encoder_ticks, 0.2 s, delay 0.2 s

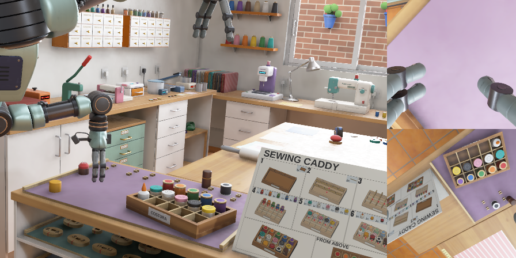R joints 106 -22 11 7 -115 -66, 624 4 1413, 0 0 -100, 0 100 0, 126, tips 0 -75 146, 12 74 147, -12 74 147. L joints 5 22 97 22 -102 -100, 443 352 937, 0 -1 -100, 23 97 -1, 53, tips 0 36 145, 12 -34 147, -12 -34 147. Torso joints 882. Base. Camera -93 -1088 1436, 51 83 -21, 86 -51 7
3252,1795,2171,2122,735,1300,126,0,-75,146,12,74,147,-12,74,147,2104,2294,3153,2302,893,906,53,0,36,145,12,-34,147,-12,-34,147,882,0,0,2048

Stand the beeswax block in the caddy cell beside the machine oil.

3252,1796,2171,2122,736,1299,126,0,-75,146,12,74,147,-12,74,147,1977,2465,3185,2465,1005,935,53,0,36,145,12,-34,147,-12,-34,147,882,0,0,2048
